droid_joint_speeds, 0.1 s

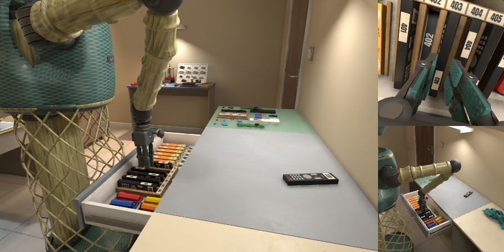R joints 101 26 24 137 43 45 -44, 378 -163 769, 0 0 -100, -19 -98 0, 24. Torso joints 757. Base. Camera 659 -1016 1214, -10 94 -31, 99 10 -1

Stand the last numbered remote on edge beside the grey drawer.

[0.55, 0.22, 0.02, -0.07, 0.89, -0.26, 0.07, 0.79, -0.006, 0.000, 0.000, 0.00]
